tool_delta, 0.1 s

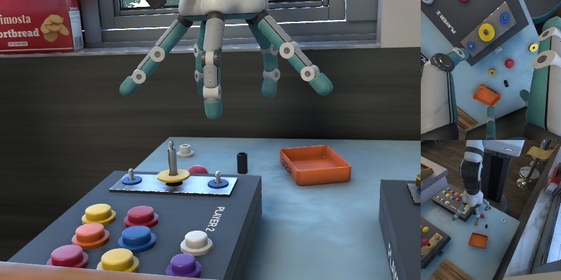R 15 114 578, -1 100 -3, 23 3 97, 130, tips 0 -74 147, 113 -36 129, 43 58 147, -43 59 147, -113 -37 129. Base. Camera 1050, -1 28 96, 100 5 0

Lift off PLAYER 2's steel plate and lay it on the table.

R517470499500500500483t500505500i499500501m493491500r507491500l501500500 B500500500
